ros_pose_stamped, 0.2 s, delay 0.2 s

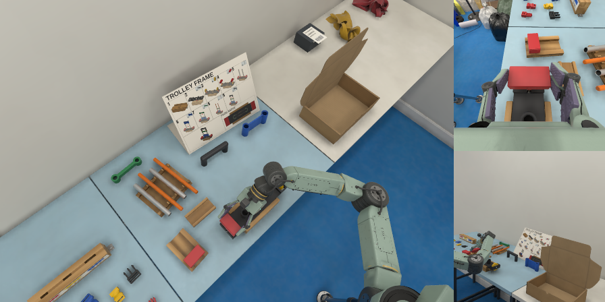R 712 119 119, 0 77 -64, 100 1 1, 75. Base. Camera 574 311 1142, 32 -33 -89, -68 -74 3
pose: {position: {x: 0.7118, y: 0.1190, z: 0.1194}, orientation: {x: -0.638, y: -0.643, z: -0.301, w: 0.299}}
gripper: {position: 0.0750}
base: {forward: 0.0000, left: 0.0000, turn_left: 0.000}

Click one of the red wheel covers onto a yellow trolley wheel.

pose: {position: {x: 0.7118, y: 0.1192, z: 0.1090}, orientation: {x: -0.638, y: -0.643, z: -0.300, w: 0.299}}
gripper: {position: 0.0627}
